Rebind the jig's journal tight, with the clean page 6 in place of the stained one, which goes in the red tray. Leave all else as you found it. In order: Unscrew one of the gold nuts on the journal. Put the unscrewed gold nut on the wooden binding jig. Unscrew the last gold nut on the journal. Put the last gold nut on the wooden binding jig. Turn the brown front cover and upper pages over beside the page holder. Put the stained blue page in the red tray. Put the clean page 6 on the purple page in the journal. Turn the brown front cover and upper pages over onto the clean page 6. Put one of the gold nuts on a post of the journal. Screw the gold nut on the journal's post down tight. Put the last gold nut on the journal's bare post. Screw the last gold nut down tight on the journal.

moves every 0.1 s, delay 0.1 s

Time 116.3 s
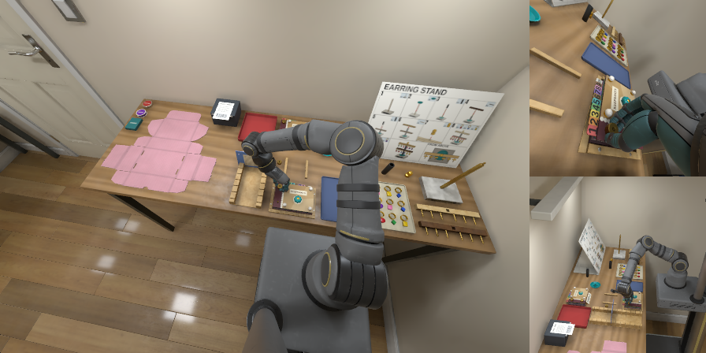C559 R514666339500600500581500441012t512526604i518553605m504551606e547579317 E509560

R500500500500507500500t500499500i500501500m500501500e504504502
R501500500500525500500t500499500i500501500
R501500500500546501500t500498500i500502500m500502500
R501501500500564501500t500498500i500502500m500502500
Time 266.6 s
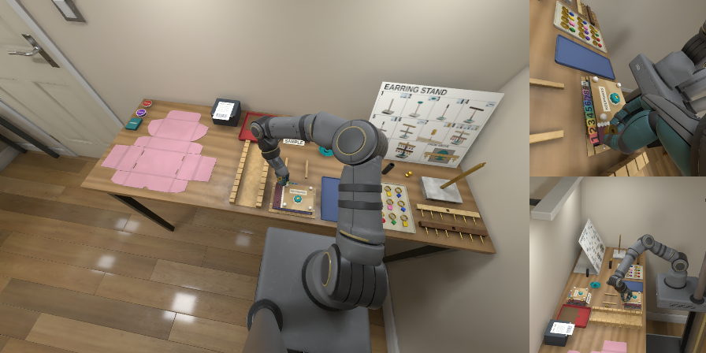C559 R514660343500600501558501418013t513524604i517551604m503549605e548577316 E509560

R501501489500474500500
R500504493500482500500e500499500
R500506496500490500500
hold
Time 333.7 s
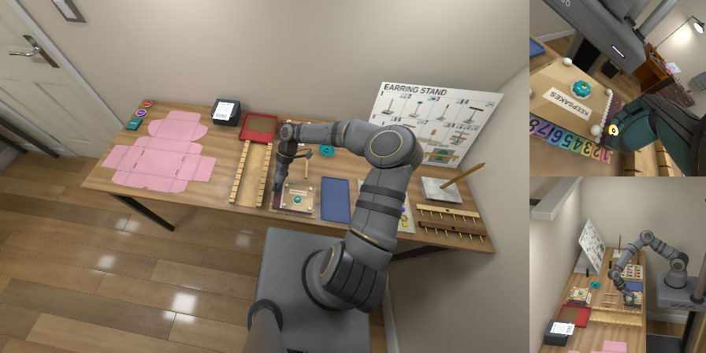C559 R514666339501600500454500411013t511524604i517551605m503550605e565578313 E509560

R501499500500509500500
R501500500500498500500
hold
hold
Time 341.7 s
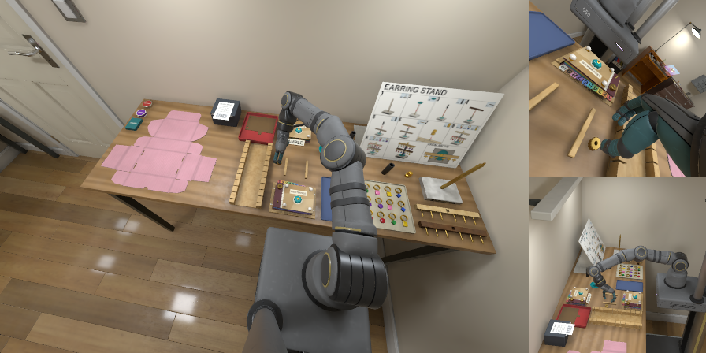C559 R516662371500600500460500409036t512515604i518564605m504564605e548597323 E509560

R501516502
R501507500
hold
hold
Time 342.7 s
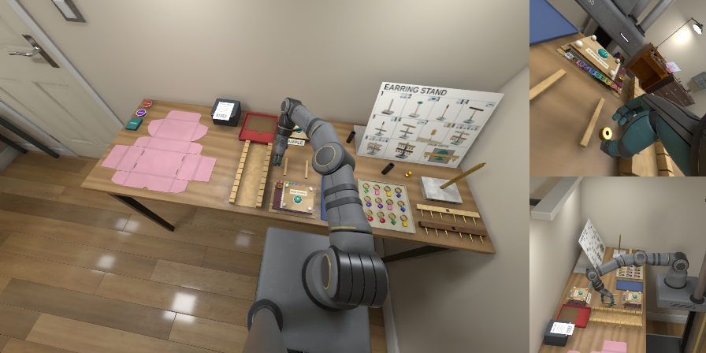C559 R516669372500600500459500409036t512515604i518564605m504564605e544605324 E509560

R499506500
R500506500
R501507500
R501507500
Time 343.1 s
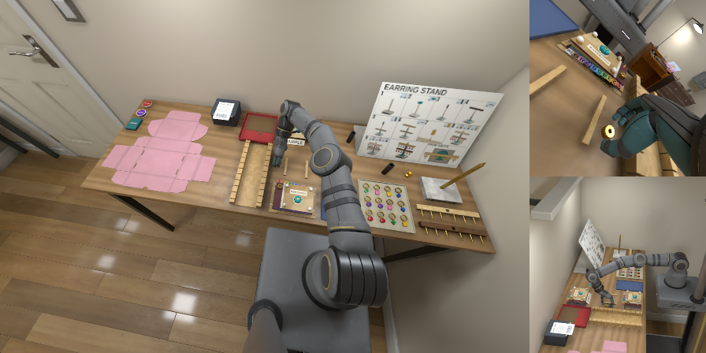C559 R515671372500600500459500409036t512515604i518564605m504564605e543606324 E509560

hold
hold
hold
Rt500503500i500497500m500498500
Rt500505500i500495500m500496500
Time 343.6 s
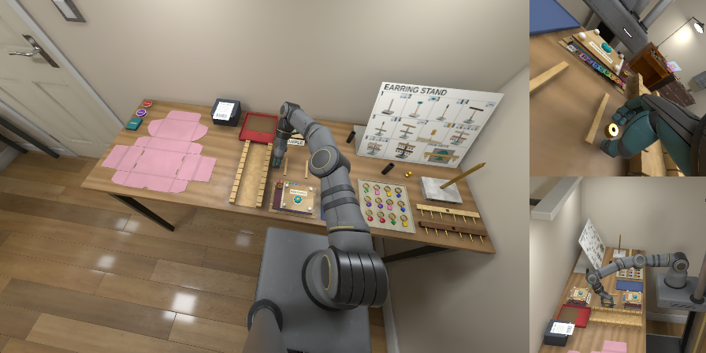C559 R515673372500600500459500409036t512515604i518564605m504564605e543608324 E509560

hold
Rt500504500i500495500m500496500
Rt500503500i500496500m500496500
Rt500503500i500496500m500496500
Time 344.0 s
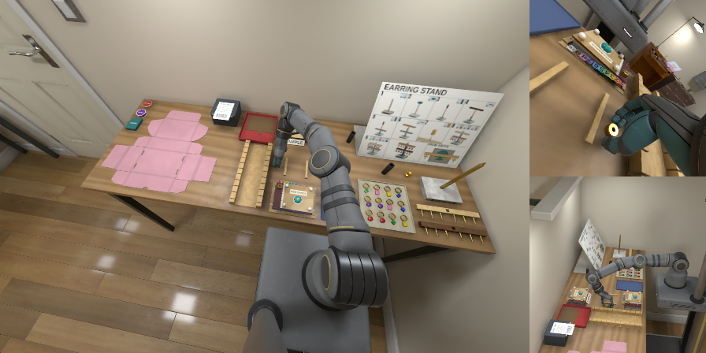C559 R515673372500600500459500409025t512520604i518558605m504560605e543608324 E509560

Rt500503500i500495500m500496500
Rt500503500m500496500
Rt500503500i500495500m500496500
Rt500499500i499500500m500496500
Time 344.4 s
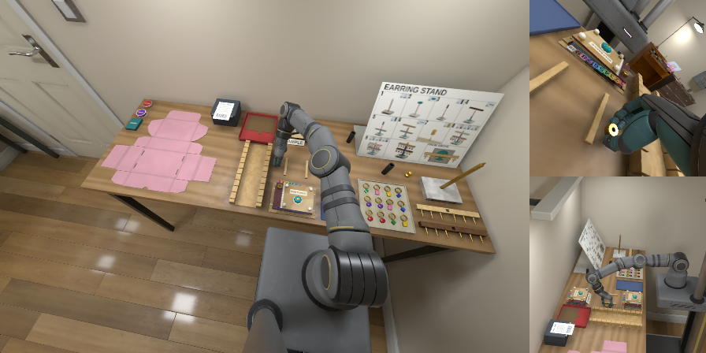C559 R515673372500600500459500409018t512523604i518553606m504554605e543608324 E509560

Rm500496501
Ri500501500m500496501
Rm500495500
Rt500502500i500498500m500499500
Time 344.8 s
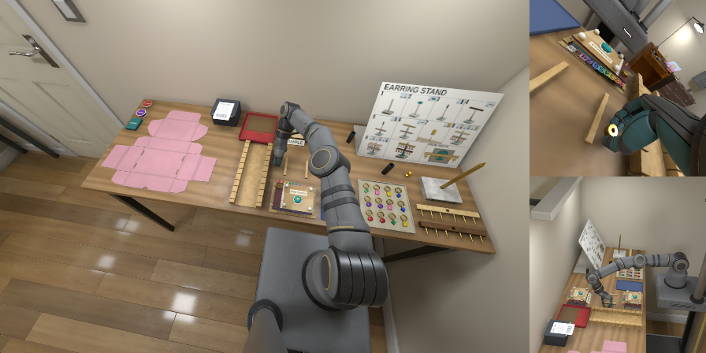C559 R515673372500600500459500409018t512521604i518554606m504550606e543608324 E509560

Rt501509498i500495498m500499498
Rt501515496i499491497m500498498
Rt501516496i500491497m500496498
Rt501512497i500493498
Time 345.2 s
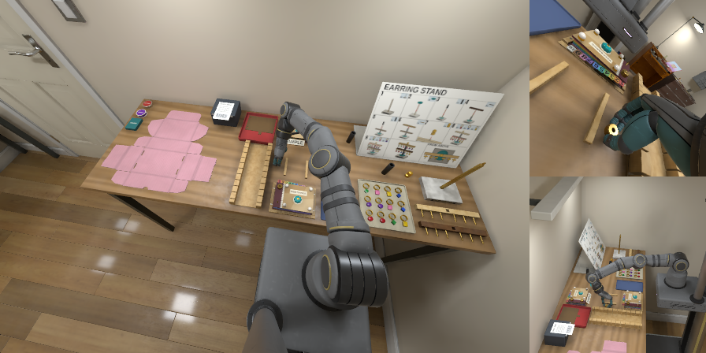C559 R515673372500600500459500409014t513524604i518552605m503550605e543608324 E509560

Rt501509498i500494498
Ri499493498
hold
hold
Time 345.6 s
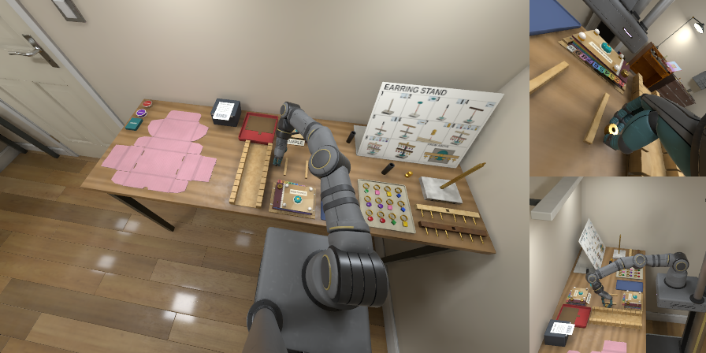C559 R515673372500600500459500409014t513524604i518552605m503550605e543608324 E509560

R501491500499499500500
R500482499499497500500
R500469495500493500500
R499462488500488500500
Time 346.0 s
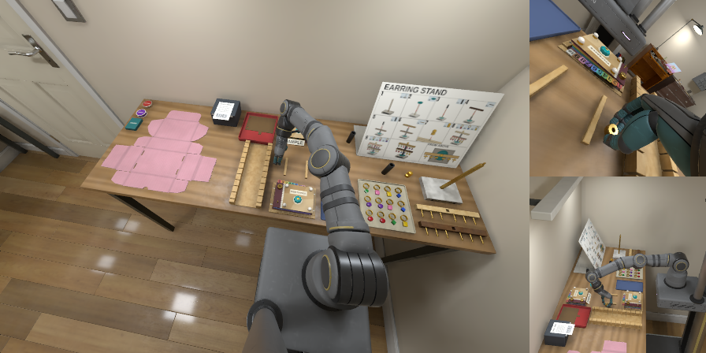C559 R515670372500600500460500408014t513524604i518552605m503550605e542607324 E509560

R498468471500483500500
R497480454500479500500
R496493439500477500500t500510497e532451484
R496498432500476500500t501512497i500492498e526456482
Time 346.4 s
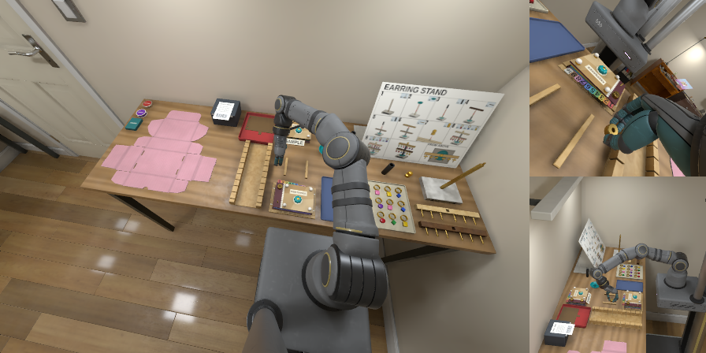C559 R514661362500600500480500402014t513524604i518552605m503550605e548593322 E509560

R495499429499475500500t501513496i500491497
R495499429499474500500t501514496m500495498
R496500433499476500500
R496500440499478500500i499491497
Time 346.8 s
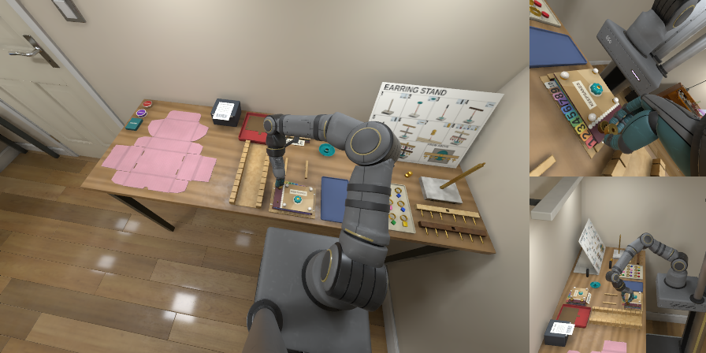C559 R512660336500600501513501401013t512524604i518551605m503550605e556576314 E509560

R498503455499484500500
R498505471499489500500
R499506486t502512496i499492497m501496498
Rt501509498i499494498m501497499
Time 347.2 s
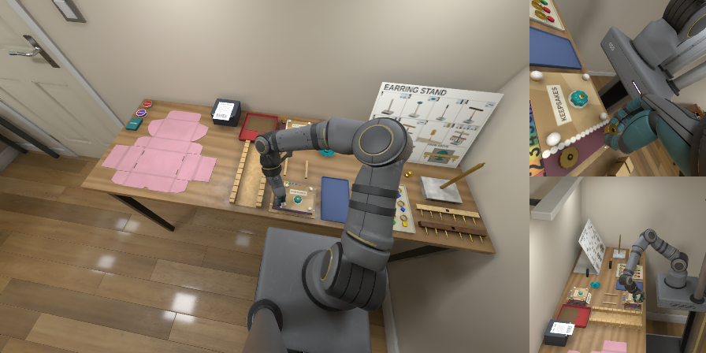C559 R511662324501600500527500404013t512524604i518551605m503549605e556572312 E509560

R500501498
hold
Rm500497499
hold
R501500501499499501500
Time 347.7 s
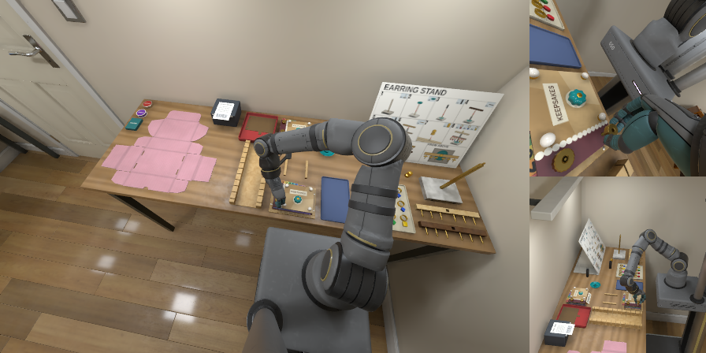C559 R511662323500600500528500404014t512524604i518551605m503550605e555572312 E509560

R502501501
R502502501499499501500
R501503500
R501504500
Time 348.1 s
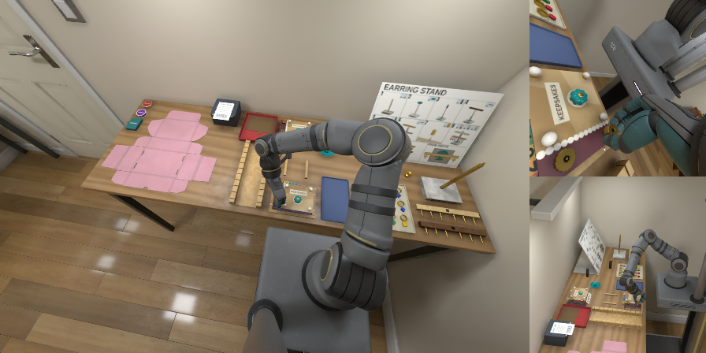C559 R511663323499600499529499404014t512524604i518551605m503550605e556573313 E509560

R501504500
R501504500
R501503500
R500503500
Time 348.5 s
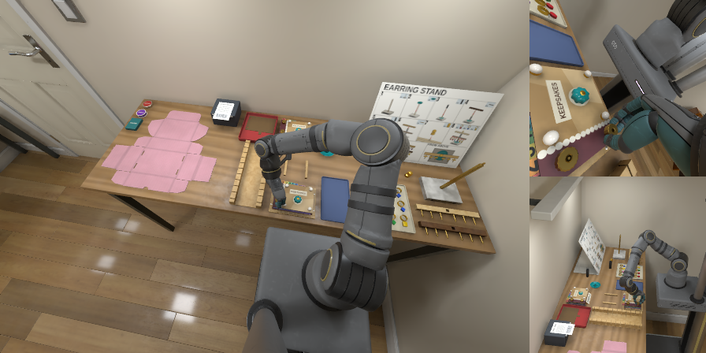C559 R511664323499600499529499404014t512524604i518552605m503550605e556574313 E509560

R501503500
R501503500
R501502500
Rt502511497
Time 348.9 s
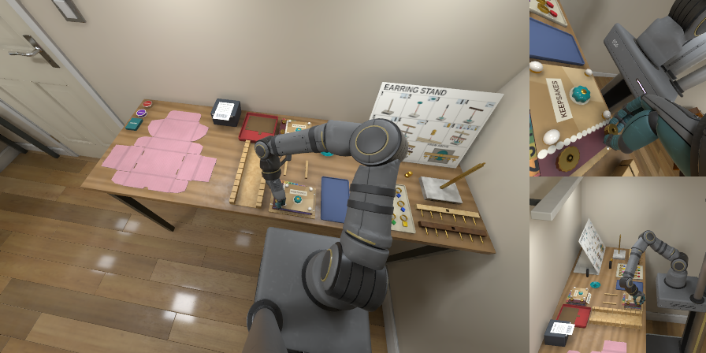C559 R512666323499600499529499404014t512524604i518552605m503550605e555574314 E509560

R500501500t502510497
hold
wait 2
R501500500500525500500
R501500500500550500500
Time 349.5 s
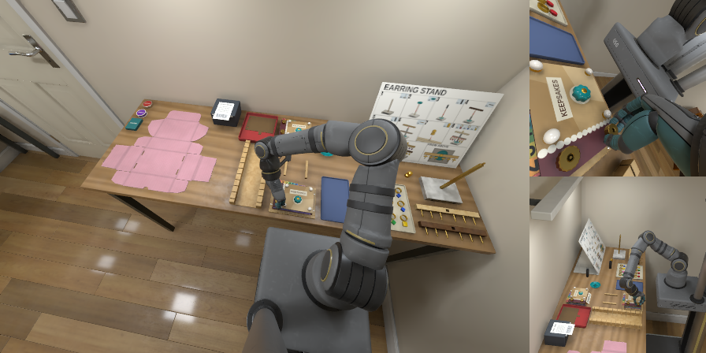C559 R511666323499600499529499404014t512524604i518552605m503550605e556574314 E509560

R501500500499570500500
R501500501499575499500t502511497i499493498
R501500501499576499500t502513496i499492497m500496498
R501500501499577499500t503514496i499491497
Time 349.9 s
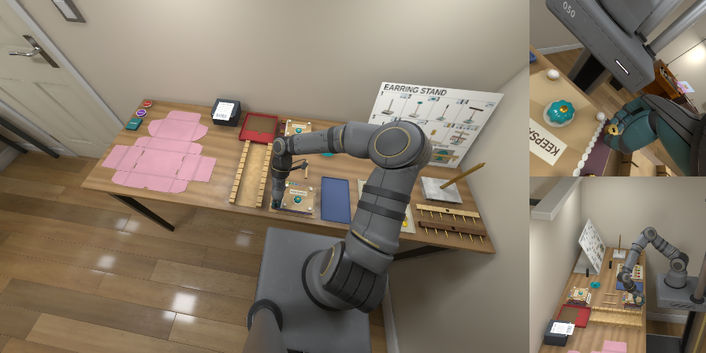C559 R511666323499600499464499407014t512524604i518552605m503550605e565571309 E509560

R501499500500577500500
R502499500500573500500
R502500500500552500500t502514496
hold
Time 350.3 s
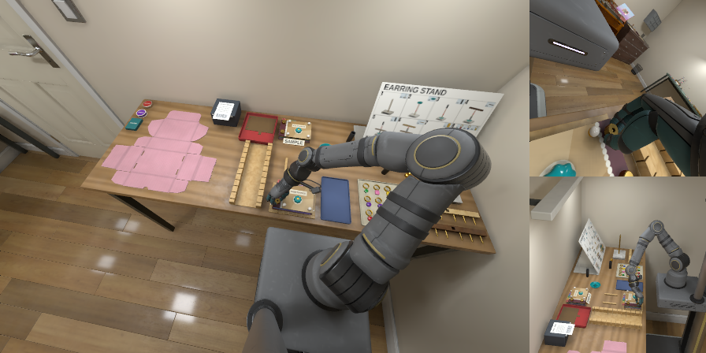C559 R511666323499600499405499470013t512525604i517552605m503550605e574563296 E509560

R502500501500509500500
hold
R501500501500500500500
Rt501509497i500492497
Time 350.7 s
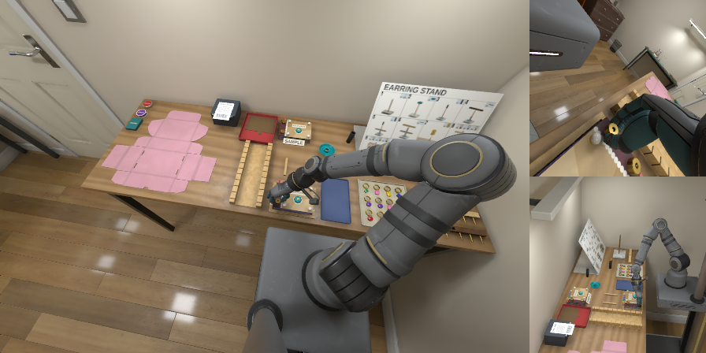C559 R511666323499600499400499495013t512525604i517553605m503550605e575561292 E509560

R501500500500496500500t500503499i500497499m500499499
R501499500501490499500t500499500i500501500m500501500
R500499500502470499500t500499500m500501500
R500499500501449500500t500498500i500502500m500502500
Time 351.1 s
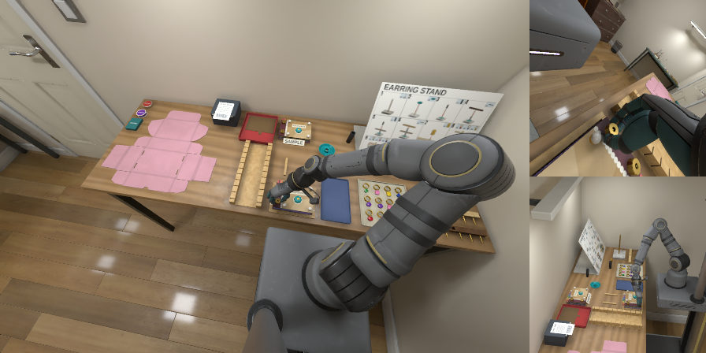C559 R511666323499600499400499491015t512525604i518554605m503551605e575561292 E509560

R500500500500433500500t500498500i500502500m500502500
R501500500500428500500t500495500i500505500m500506500
R501500501500426499500i500504500m500507500
R501500500500426499500t500497500
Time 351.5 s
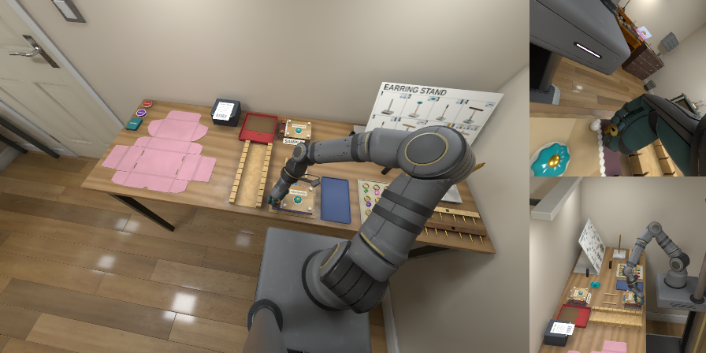C559 R511666323499600500428500431021t513522604i518557605m503554605e571568302 E509560

R500500500500426499500t500500501
R500499500500430500500
R500499500500450500500m501500500
R500499500500473500500
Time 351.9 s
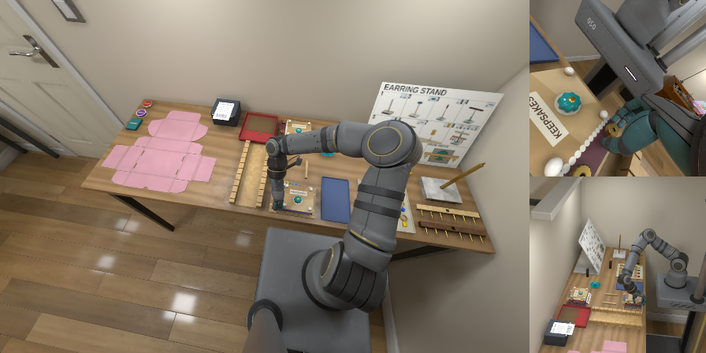C559 R511666323500600500515500401027t513519605i518559605m503560605e557574313 E509560

hold
hold
hold
Rt500507500i500495500m500495500
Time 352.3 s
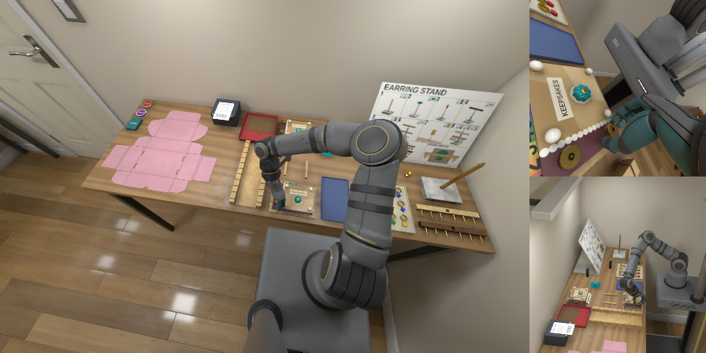C559 R511666323500600500529500404027t513520605i518559605m504559605e556575314 E509560

hold
Ri500494500m500495500
Rt500505500i500494500m500495500
Rt500501499i500499500m500495500
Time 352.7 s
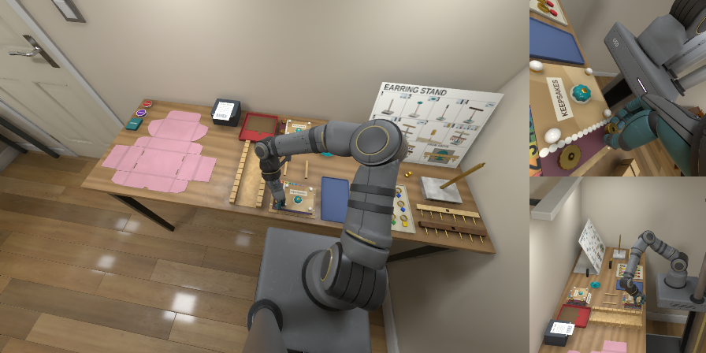C559 R511666323500600500529500404017t513525605i518555606m504554605e556575314 E509560

Rm500495500
Rt500507498i500495498m500499499
Rt501513497i500491498m500499499
Rt501515496i499490497m500498498
Rm500497498
R501500500500513500500m500496498
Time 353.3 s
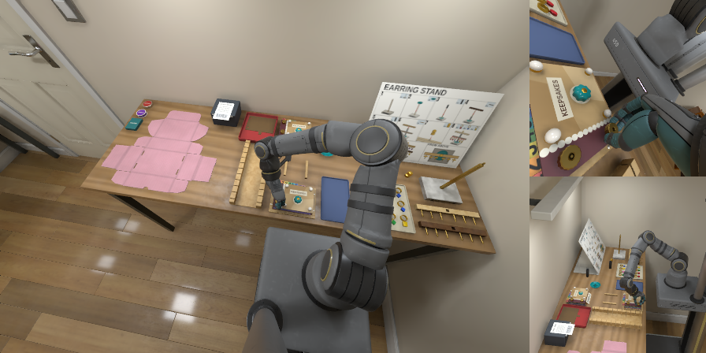C559 R511666323500600500529500404014t512526605i518553606m504552605e556575314 E509560

R501500500500537500500t502514496i500490497
R501499500500560500500i500490497
R501499500500573500500
R501499500500576500500t503516495i499489497
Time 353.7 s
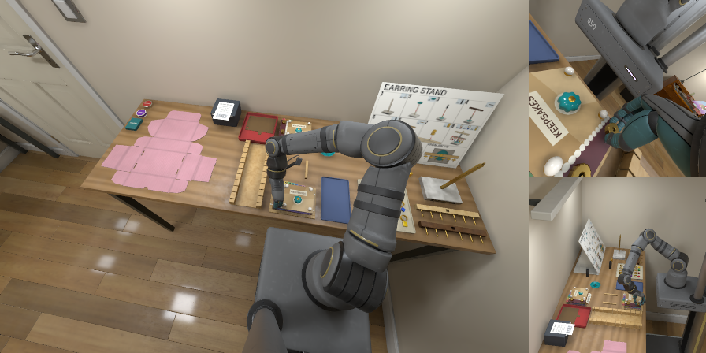C559 R511666323500600500485500401014t512526605i518553606m504552605e561573312 E509560

R501500500500576501500t503518494i499488496m500496498
R500499500500576501500
R500499500500576501500
R501499501500562500500t504518494m500496499
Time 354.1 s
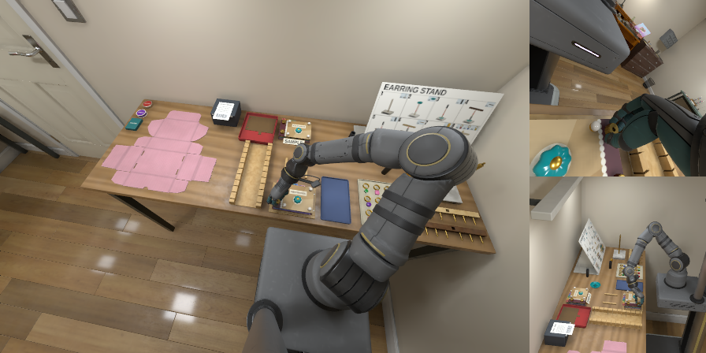C559 R511666323500600500413500451013t511526605i519553606m503552605e572566300 E509560

R502500501500538500500
hold
hold
hold
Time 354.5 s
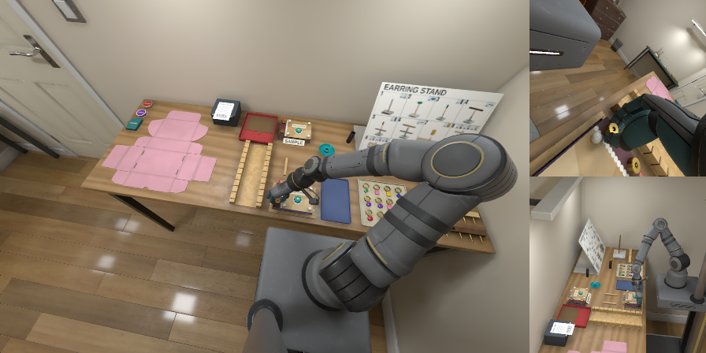C559 R512666323500600500400500494013t512527605i519553606m503552605e575561292 E509560

hold
R500500500500500500500
R500500500500499500500t502509498i499494498m500498499
R500499500500496500500t499500500i500499500m500500501
R500499500500482500500t500499500i500501500m500501500e495504509
R500499500500460500500t500499500i500502500m500502500
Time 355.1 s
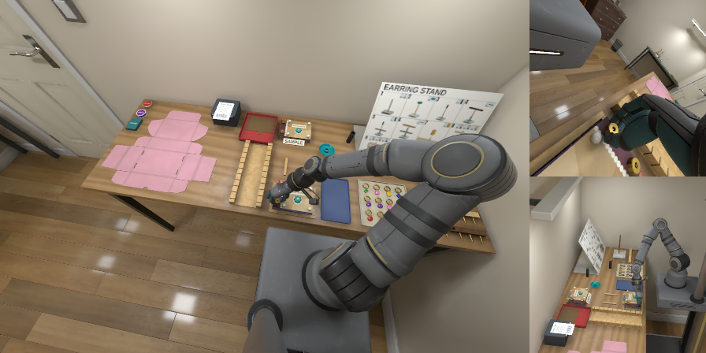C559 R511666323500600500400500491015t512525605i519554606m503552606e575562292 E509560

R500500500500440500500t500498500i500502500m500503500
R500500501500429500500t500498500i500503500m500503500
R501500501500426500500t500494499i500505500m500505500
R501500500500426499500t500495499i499504499
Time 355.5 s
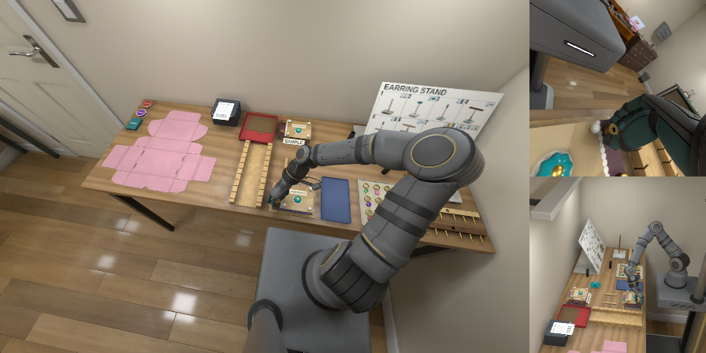C559 R511666323499600501428500431021t512523605i519557606m503555605e570569304 E509560

R501500500500426499500t501497500
R501500500500426499500i499500500
R500499501500439499500
R500499501500462499500t500501500
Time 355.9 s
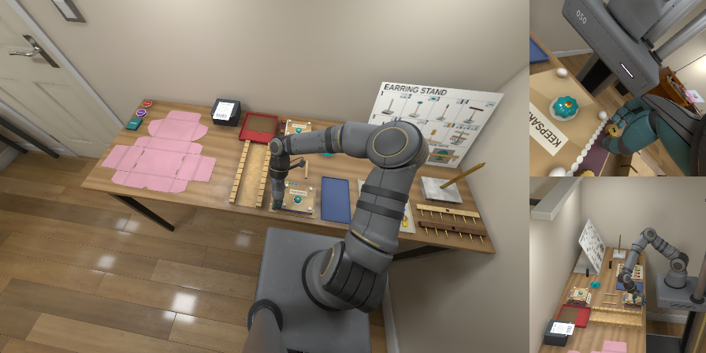C559 R512666323499600500495500400028t513519605i518560605m503559605e561574311 E509560

hold
R501500500500496500500
hold
hold
